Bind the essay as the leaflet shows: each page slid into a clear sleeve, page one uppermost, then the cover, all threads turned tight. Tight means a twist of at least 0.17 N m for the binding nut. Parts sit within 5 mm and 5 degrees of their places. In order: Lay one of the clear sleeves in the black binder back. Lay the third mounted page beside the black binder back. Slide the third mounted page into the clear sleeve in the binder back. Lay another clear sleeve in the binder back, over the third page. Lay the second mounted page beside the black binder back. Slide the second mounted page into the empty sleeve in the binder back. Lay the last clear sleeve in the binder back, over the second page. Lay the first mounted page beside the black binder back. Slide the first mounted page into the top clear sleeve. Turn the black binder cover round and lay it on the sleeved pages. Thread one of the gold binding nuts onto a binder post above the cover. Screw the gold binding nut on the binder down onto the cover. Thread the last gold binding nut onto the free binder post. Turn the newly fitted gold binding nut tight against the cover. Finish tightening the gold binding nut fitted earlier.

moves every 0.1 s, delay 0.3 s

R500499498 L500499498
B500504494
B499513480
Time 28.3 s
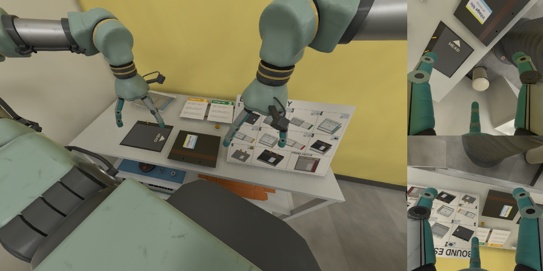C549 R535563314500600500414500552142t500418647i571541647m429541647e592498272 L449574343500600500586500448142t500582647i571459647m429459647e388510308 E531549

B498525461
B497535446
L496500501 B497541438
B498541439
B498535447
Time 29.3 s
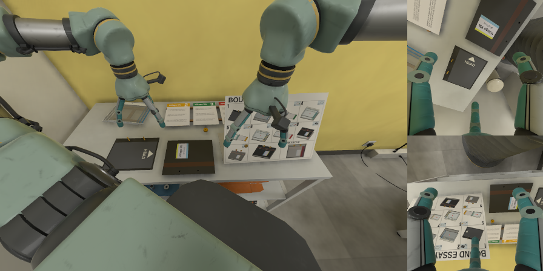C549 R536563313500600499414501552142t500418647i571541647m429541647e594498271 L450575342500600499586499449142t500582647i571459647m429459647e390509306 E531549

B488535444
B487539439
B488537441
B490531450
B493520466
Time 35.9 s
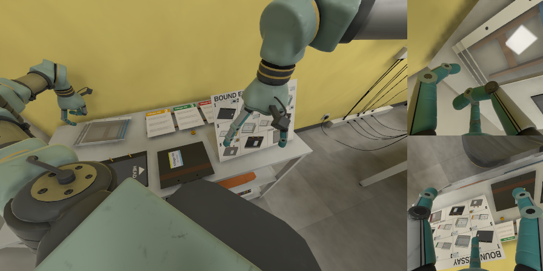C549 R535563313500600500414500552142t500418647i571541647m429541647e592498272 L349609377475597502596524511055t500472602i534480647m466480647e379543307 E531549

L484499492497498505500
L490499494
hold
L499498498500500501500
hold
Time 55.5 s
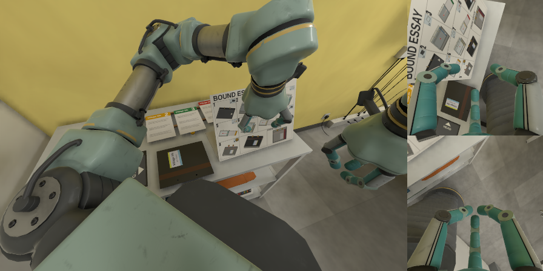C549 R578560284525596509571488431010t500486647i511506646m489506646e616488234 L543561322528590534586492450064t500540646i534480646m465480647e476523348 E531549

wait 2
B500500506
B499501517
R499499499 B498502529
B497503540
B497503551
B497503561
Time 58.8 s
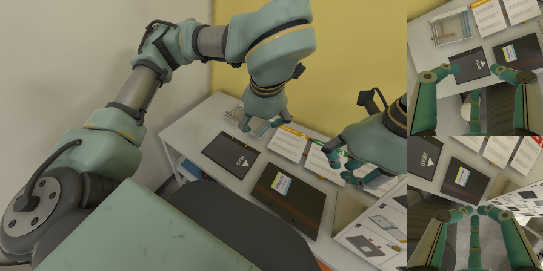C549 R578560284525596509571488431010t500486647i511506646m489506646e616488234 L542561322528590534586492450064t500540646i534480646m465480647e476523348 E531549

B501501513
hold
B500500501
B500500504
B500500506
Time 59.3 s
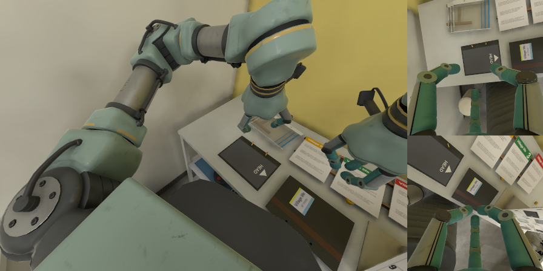C549 R578560283525596509571488431010t500486647i511506646m489506646e616488234 L542561322528590534586492450064t500540646i534480646m465480647e476523348 E531549

B500500508
B500501509
B501501511
B501501512
B501501514
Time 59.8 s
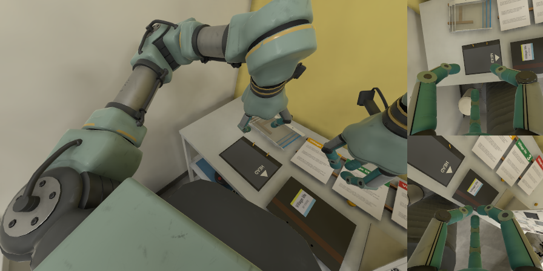C549 R578560284525596509571488431010t500486647i511506646m489506646e615488234 L542561322528590534586492450064t500540646i534480646m465480647e476523348 E531549

B501501515
B501501516
B500501517
B500501517
B501501518
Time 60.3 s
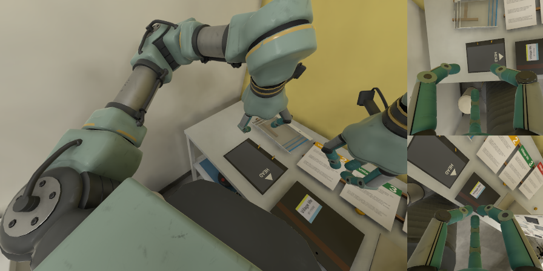C549 R578560284525596509571488431010t500486647i511506646m489506646e615488234 L542561322528590534586492450064t500540646i534480646m465480647e476523348 E531549

B501501518
B501501519
B501501519
B501502518
B501502518
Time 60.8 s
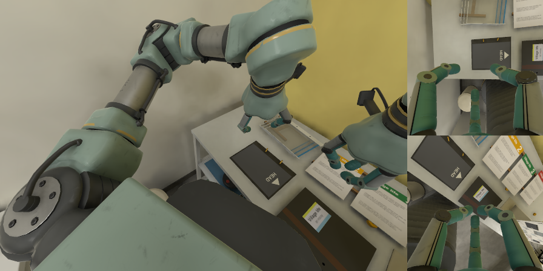C549 R578560284525596509571488431010t500486647i511506646m489506646e616488235 L542561322528590534586492450064t500540646i534480646m465480647e476523348 E531549

B501501517
B501501517
B501501516
B501501515
B500501513
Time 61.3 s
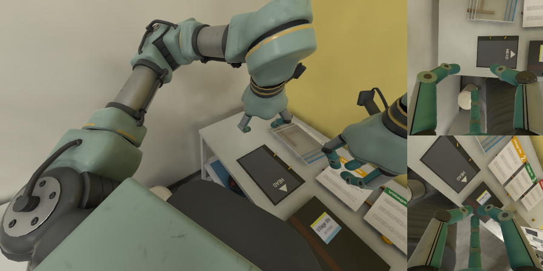C549 R578560284525596509571488431010t500486647i511506646m489506646e616488234 L542561322528590534586492450064t500540646i534480646m465480647e476523348 E531549

B500501512
B500501511
B501500510
B501500508
B500500506
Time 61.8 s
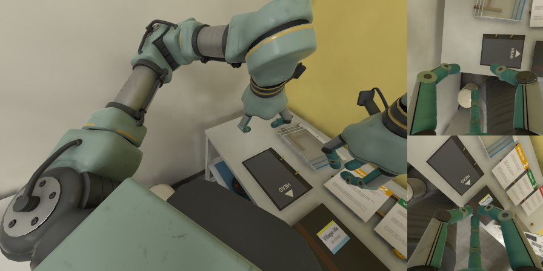C549 R578560284525596509571488431010t500486647i511506646m489506646e615488234 L542561322528590534586492450064t500540646i534480646m465480647e476523348 E531549

B500501504
hold
hold
B500500501
B500500502
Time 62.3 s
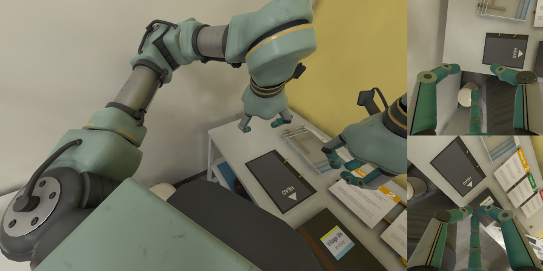C549 R578560284525596509571488431010t500486647i511506646m489506646e615488234 L542561322528590534586492450064t500540646i534480646m465480647e476523348 E531549

B500500503
B500500504
B500500505
B500500506
B501501507
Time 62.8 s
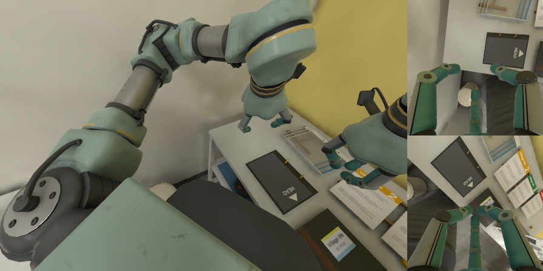C549 R578560284525596509571488431010t500486647i511506646m489506646e615488234 L542561322528590534586492450064t500540646i534480646m465480647e476523348 E531549

B501501507
B500500508
B500500508
B501501509
B501501509
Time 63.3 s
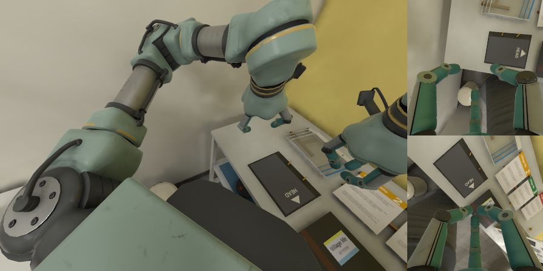C549 R578560284525596509571488431010t500486647i511506646m489506646e616488235 L542561322528590534586492450064t500540646i534480646m465480647e476523348 E531549

B500501509
B500500509
B500500509
B501500509
B501501508
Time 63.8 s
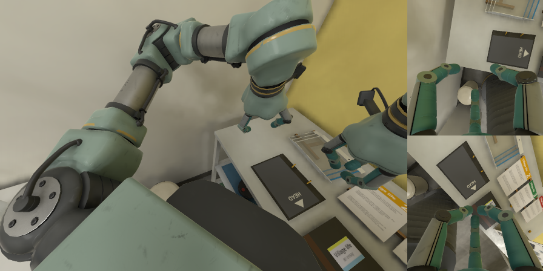C549 R578560284525596509571488431010t500486647i511506646m489506646e615488234 L542561322528590534586492450064t500540646i534480646m465480647e476523348 E531549

B500501507
B500501507
B500500506
B500500505
B500500504
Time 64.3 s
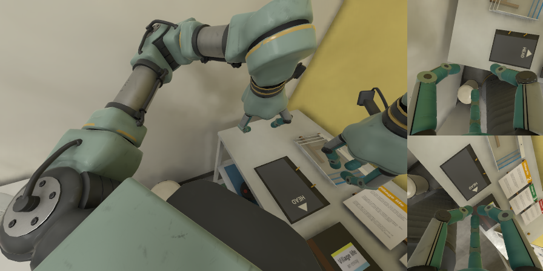C549 R578560284525596509571488431010t500486647i511506646m489506646e615488234 L542561322528590534586492450064t500540646i534480646m465480647e476523348 E531549

B500500503
hold
B500500501
hold
hold
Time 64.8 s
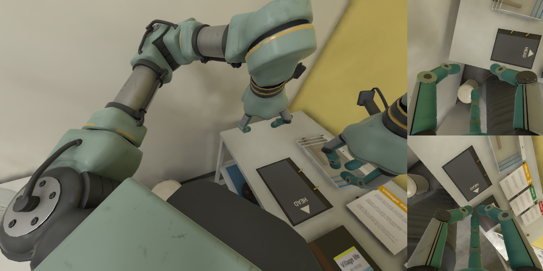C549 R578560284525596509571488431010t500486647i511506646m489506646e616488234 L542561322528590534586492450064t500540646i534480646m465480647e476523348 E531549

hold
R510505504499497499500 L508504499499498498500
R522512510499494499500 L518509499497496496500
R538521518497489498500 L531516499495494494500
R550527523497486497500 L542521499494493493500
R559532528496483496500 L552527498493491491500e531528496
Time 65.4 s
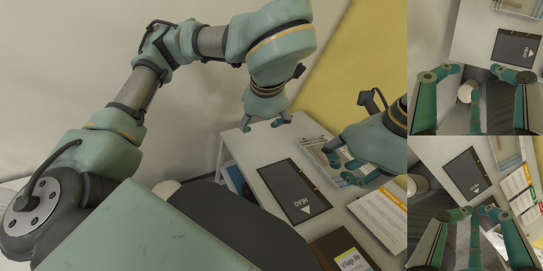C549 R578560284525596509572488431010t500486647i511506646m489506646e616488234 L543561322528590534586492450064t500540646i534480646m465480647e476524348 E531549

R565535530496482496500 L558530498492489489500e532527494
R567536531495481496500 L562532498491488488500e533529492
R568536531495481496500 L562534498490488488500e533529490
R569537532495480495500 L563535498490488488500e534534488
R569537532495480495500 L563535499490488488500e534532486
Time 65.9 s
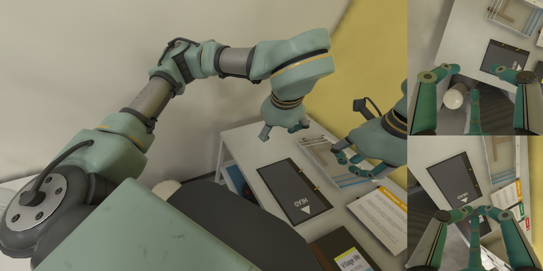C549 R598571293526596509583482447010t500486647i511506646m489506646e623497233 L560570322533590529590479461064t500540646i534480646m465480647e487533347 E531549

R569537533494480495500 L563535499489488488500e533529484
R568536533494481495500e506537522 L563536499489489488500e533529481
R568536533494481496500e505543525 L563536499489489489500e533533477
R568536533494481496500 L563536499489489489500e534533475
R568537533494481496500 L562535499489489489500e535535471
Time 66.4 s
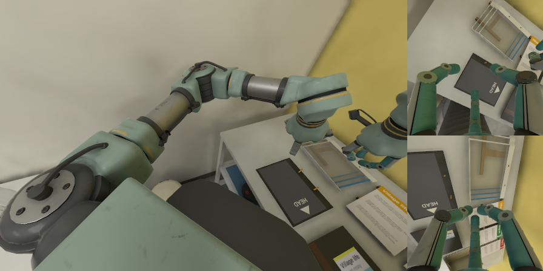C549 R626587307529595509593474472011t500486647i511506646m489506646e628509237 L586585321542588523590461481064t500540646i534480646m465480647e501545342 E531549

R566537532494481496500 L559535498489489489500e534531469
R560533530494482496500 L553531499490490490500e531526469
R553529527495484497500 L546527499491491491500e529522469
R541523522496488497500 L536521499493493493500
R531517517497491498500 L527516499494495494500
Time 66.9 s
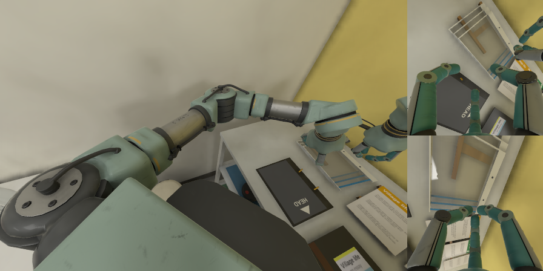C549 R654603320531595507595469500011t500486647i511506646m489507646e628525248 L612600321551584516585448502064t500540646i534480646m465480647e515557331 E531549

R517510510498494498500 L516509499
R507504505
hold
L500498499
hold
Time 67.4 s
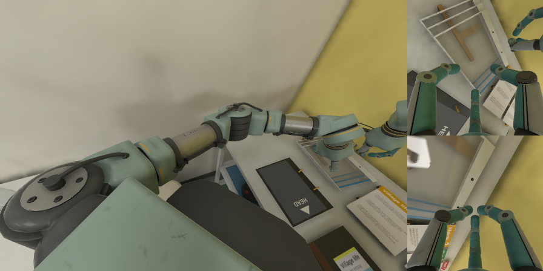C549 R672613328533594506593467518011t500486647i511506646m489507646e620541263 L627609320557581513579441516064t500540646i534480646m465480647e523564321 E531549

hold
hold
hold
hold
R496497497 L497498500
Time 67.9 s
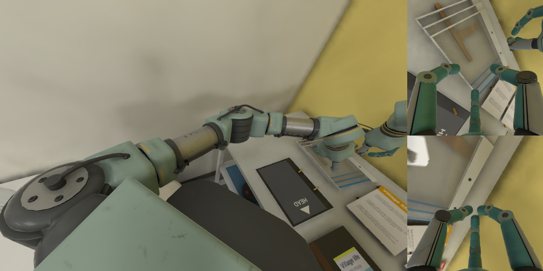C549 R673614329533594506592466520011t500486647i511506646m489507646e620543264 L629610320558581513579441516064t500540646i534480646m465480647e524564320 E531549

R495497497 L497497500
R496497497
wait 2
Rt500504500
Rt500523487
Rt500527480
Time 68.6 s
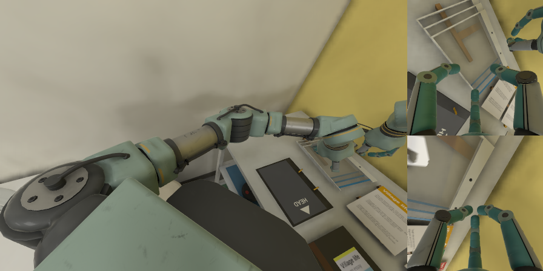C549 R672613329533594506592466520011t500486647i511506646m489506646e620542263 L628610321558581513579441516064t500540646i534480646m465480647e524564321 E531549

Rt500526478
Rt500521475
Rt500516479
Rt500509485
Rt500503488
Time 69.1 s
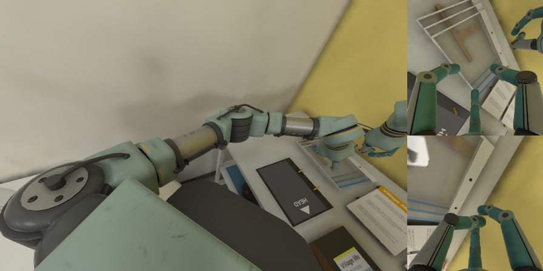C549 R672613329533594506592466520013t500516626i512507647m488507647e620542263 L628610321558581513579441516064t500540646i534480646m465480647e524564321 E531549

Rt500500496
Rt500499497
Rt500499497
hold
Rt500500496
Rt500500497
E492500
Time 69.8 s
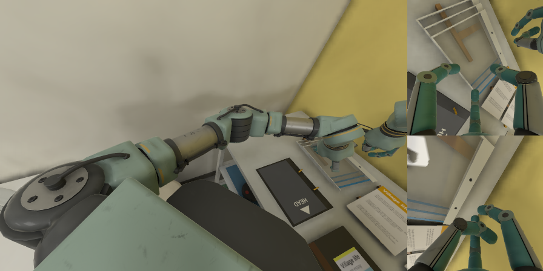C549 R672613329533594506592466520021t500528602i512507647m488507647e620542263 L628610321558581513579441516064t500540646i534480646m465480647e524564321 E531549

E468502
Rt500500501 E434503
E402505
E383506
Rt500500501 E384506
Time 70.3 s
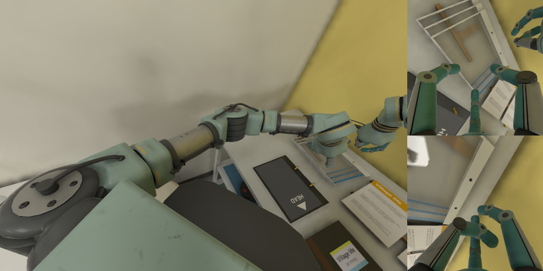C549 R666613339533594508591466525021t500528599i512507647m488507647e618542271 L623609328557581516578441521064t500540646i534480646m465480647e518564322 E527549

Rt500501502 E404505
Rt500501502 E438503
hold
Rt500500501
Rt500499499
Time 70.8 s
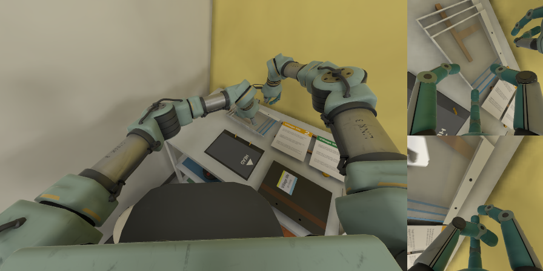C551 R586613409524594524564466569021t500528601i512507647m488507647e580541326 L554609377540581544556441558064t500540646i534480646m465480647e468563318 E496551

Rt500499498
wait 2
R498508497501500500500 L499509497
R497518497t500500501 L498520495499500500500
R496527497t500501502 L498529495
R497528498 L498530496e502513496
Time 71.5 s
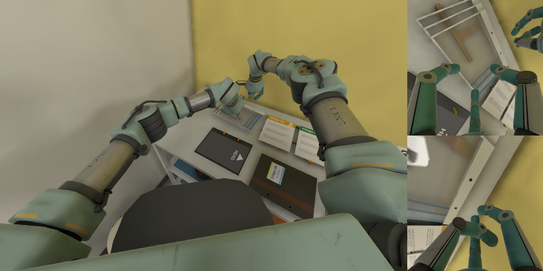C551 R573613415522594526559466573021t500528600i512507647m488507647e573541331 L544609381537581546551441562064t500540646i534480646m465480647e462563315 E492551

R497526497 L498526497e503510497
R499521497 L498521497
R499512497t500499499 L499513497
R499505496t500499498 L499506498
R497500494 L501501500
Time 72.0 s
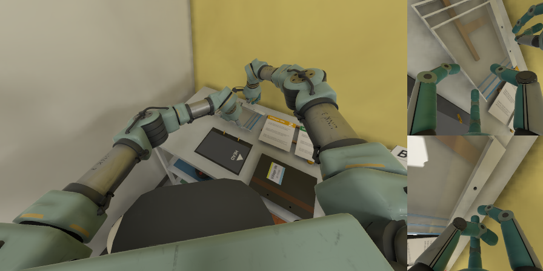C551 R572622415522594526559466573021t500529602i512507647m488507647e571548331 L543619379537581546551441563064t500540646i534480646m465480647e462568314 E492551

R496498492 L502499502
R495498491 L503498503
R495498491t500500501 L503498503
Rt500501502
hold
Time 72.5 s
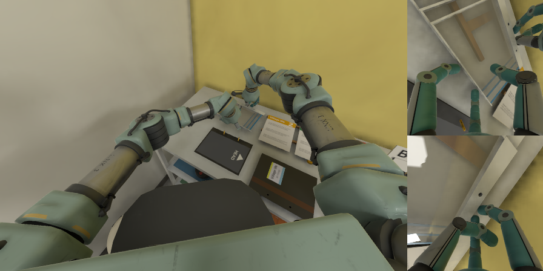C551 R571626414522594526559466573021t500528600i512507647m488507647e571550331 L544623380537581546551441563064t500540646i534480646m465480647e463570313 E492551

R497498496500500501500i499497499m500496499 Li501502500
Ri499494498m500494499 Lm500503499
Rt500500499i498492498m500492499 Li501503500
Ri498490497m500491498
R497499496t500499499i497490498m501490498 Li501504500m500504500
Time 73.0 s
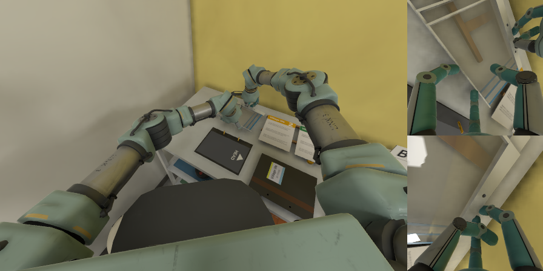C551 R571626413522594527559465573023t500529602i512509647m488509647e573548331 L544623381537581545551442563065t500540646i534478646m465478647e465569313 E492551

hold
Rm502492497 Lm500505500
R496497495t500500501i498494497m502494497 L500495500i501505500
R496493495i498495497m503496497 L500491500m500506500
R497484495i499497497m503497497 L500482500i501505501m500506501
R497474495i499499497m503499497 L500472499501500499500i501506501m500507501
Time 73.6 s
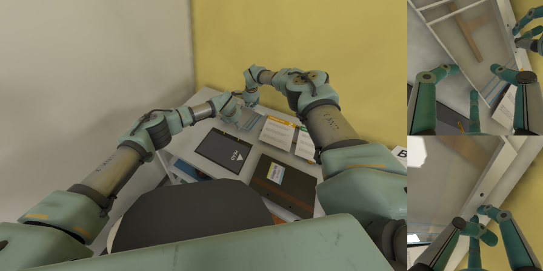C551 R571626413522594527559465572019t500528601i511505647m488505647e574548331 L544623381537581545551442563065t500540646i535478646m466478646e465569313 E492551

R499469487500501500500t500500498i499499497m502500498 L501468492501502499500
R503473472500504500500i499499498m501499499 L501472481501504499500
R506481462500506500500 L502480472501506499500
R508490458499507500500 L503489470500507500500i500504499m499505499
R505495466499506500500e525491490 L502494476500506500500
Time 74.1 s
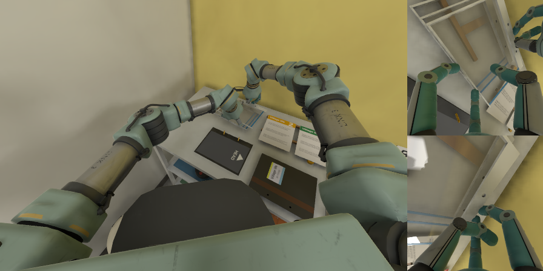C551 R571618412522594527560465572022t500528601i512509646m489509645e576543330 L544615379537581545552442563064t500540646i535480647m466480647e463565314 E492551

R502498478e513500496
Re504503499 L500498494
Li500503500
hold
hold
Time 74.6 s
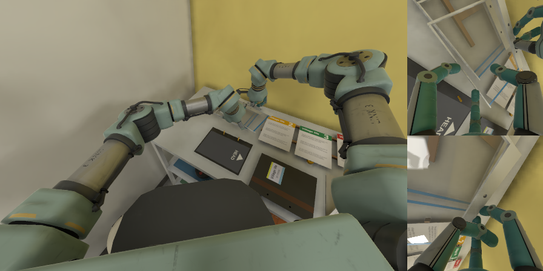C551 R574615400524594525565465567023t500528600i513510646m489510646e589534326 L545612370540581542556442559064t500540646i535481647m465481646e457564316 E492551

Lm500504500 B500500501
Li500502500 B496499508
B488497522
B480494538
Li501502500 B473491552
B467489563
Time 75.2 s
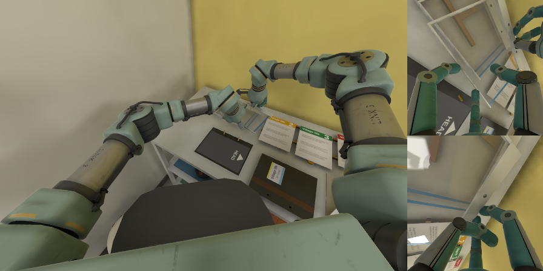C551 R574616399524594525565465567023t500528600i512510646m489510646e590534325 L545612370540582541557442559064t500540646i534481647m465481647e457564315 E492551

B463488571
B462487575
B462487575
Lm501504500 B464488570
Li501502500 B468489562
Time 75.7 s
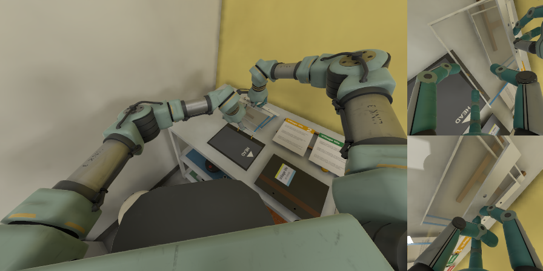C551 R574615399524594525565465567023t500528600i513510646m489510646e590534325 L545612370540581542557442559064t500540646i534480647m465480647e457563316 E492551

B474491551
Lm501504500 B481494537
B489497520
Li501502500
hold
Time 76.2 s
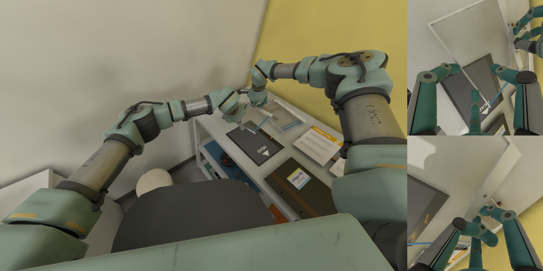C551 R574615400524594525565465567023t500528600i513510646m489510646e590534326 L545612370541581542557442559064t500540646i535480647m465480647e457564317 E492551

hold
hold
hold
hold
hold
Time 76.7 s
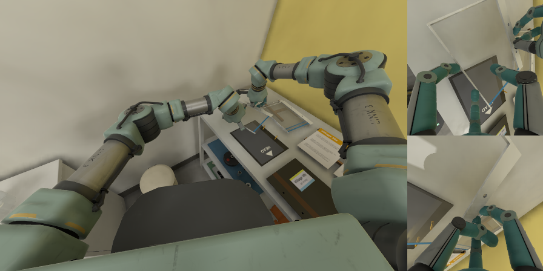C551 R574616400524594525565465567023t500528600i513510646m489510646e589534325 L545613370541582541557442559064t500540646i535480647m465480647e457564315 E492551

Lm500504499
hold
hold
hold
Li500502500m500504500
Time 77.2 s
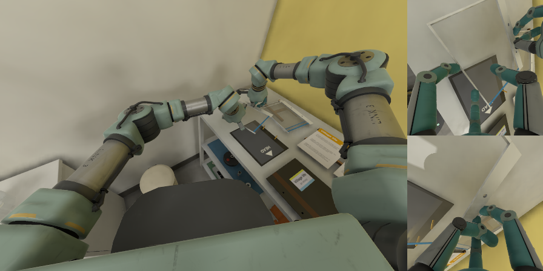C551 R574615400524594525565465567023t500528600i513510646m489510646e590534325 L545612370540581541557442559064t500540646i535480647m466480647e457564316 E492551

hold
R499499491500501501500 L500498495501501499500
R501500480500503501500 L501499486501503499500
R505500466500506500500 L502500474501506499500
R509501453500509500500e531496484 L504501464501508500500
R511501444500510500500e537499480 L504501457501510500500
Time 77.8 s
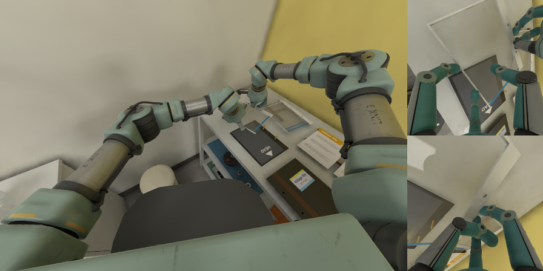C551 R574616399524594525566465567023t500528600i513510646m489510646e590534325 L545612369541581541557442558064t500540646i535480647m465480646e457564316 E492551

R512502439500511500500 L504501453501511500500
R512501438500511500500 L505501453500511499500
R511501439499511500500 L505502454500511499500
R510501444499510500500 L504502458500510499500m500505500
R507501453499508500500e523506483 L504501465500508499500i500503500m500505501
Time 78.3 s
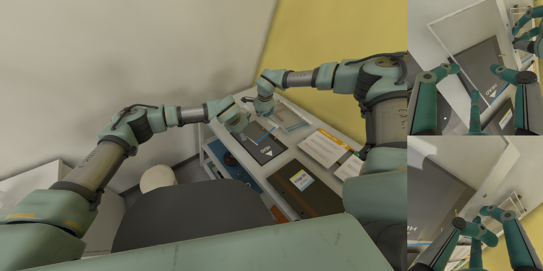C551 R579617380527594523573465558023t500528600i513510646m489510646e603532318 L546613354546581537563441551064t500540646i535479647m465480646e452565316 E492551

R505501466499506500500e518510487 L503500475500506499500
R502500480e510508493
L501499494m501505500
R498498495
hold
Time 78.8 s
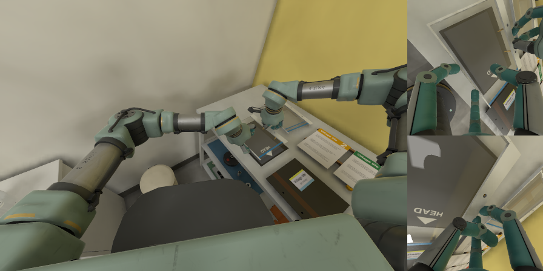C551 R583618362529594519580465549023t500528600i513510646m489510646e614532310 L548615340550581531568441543065t500540646i534480647m465479647e448567316 E492551

Li501504500m501505499
R499498498 L502499500
R507502502500501500500 L510502505
R515507507 L517507510501501500500
R517512508 L519511511
R513514506 L516513509
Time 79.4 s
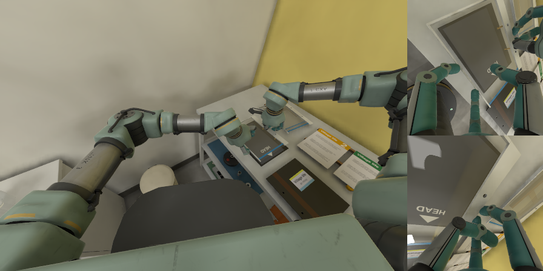C551 R583618360529594518580465549023t500528600i513510646m489510646e616533309 L548615339550581530569441543064t500540646i535480647m466480647e448568316 E492551

R507510502 L510510505
hold
Li500503500
hold
Lm500505499
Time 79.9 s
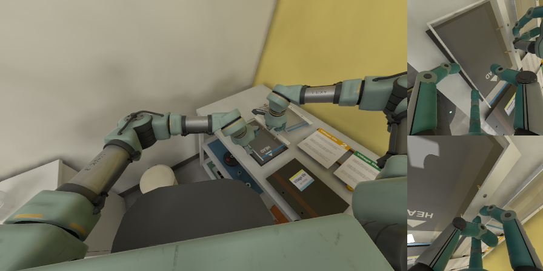C551 R589623363530594518581465548023t500528600i513510646m489510646e616536308 L553620342550581530570442542064t500540646i535480647m466480647e454570315 E492551

hold
R498500498
R497501498 L502499499500499499500
R497501498499499501500 Li500502500
R497501498 L502500499500499500500m499505500
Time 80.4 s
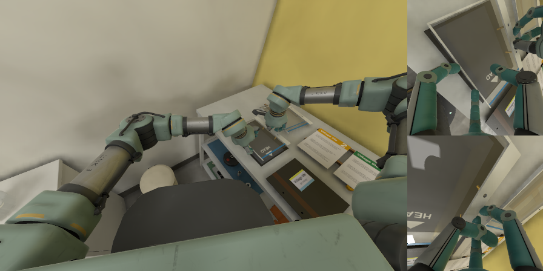C551 R590623364530594518581465548023t500528600i513510646m489510646e617536308 L554620343550581530570442542064t500540646i535480647m466480646e455571314 E492551

R497501498 L501500499
R497501498 L501501499
R497501498 Li500503500
R497501498 L501501500m500505500
R498501498
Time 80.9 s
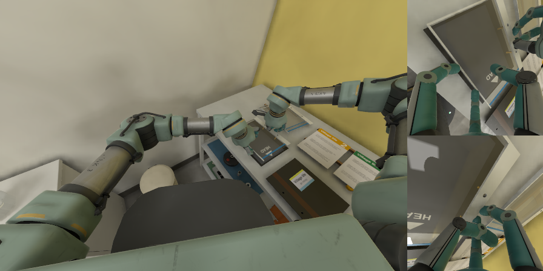C551 R590624364529594518581466549023t500528600i513510646m489510646e617537308 L554621342550582530569442543064t500540646i535480647m465480646e455571314 E492551

L501500500
hold
hold
Lm501504501
R497498498
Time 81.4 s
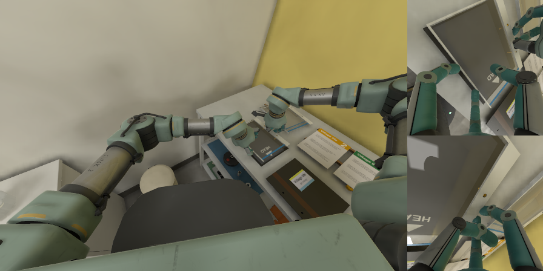C551 R590626364529594518581466549023t500528600i513510646m489510646e617537308 L554622342549582530570442543064t500540646i534480647m465480646e455571314 E492551

R497499498 L500499500501500499500
R497504498501500500500 L500505500502500499500m501505500
R497509497502500500500 L499510500i501504500
R497509497 L500510500502501499500m501505499
hold
